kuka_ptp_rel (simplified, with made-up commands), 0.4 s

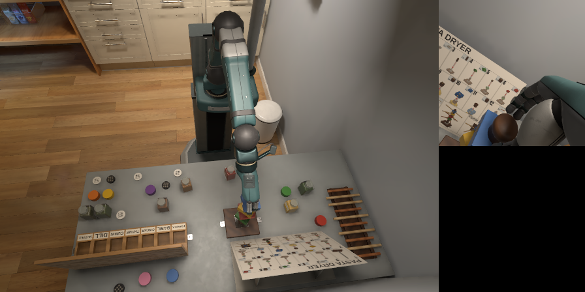R joints -2 19 96 27 12, 661 46 346, 2 12 -99, 99 -12 0, 48, tips 15 15 124, 21 78 126, 4 78 125. Torso joints 696. Base. Camera 896 -115 1115, -50 9 -86, 11 99 3

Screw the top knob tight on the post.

PTP_REL {A1 -1.44, A2 0.38, A3 -0.99, A4 0.15, A5 -22.81}
GRIP(48.1)
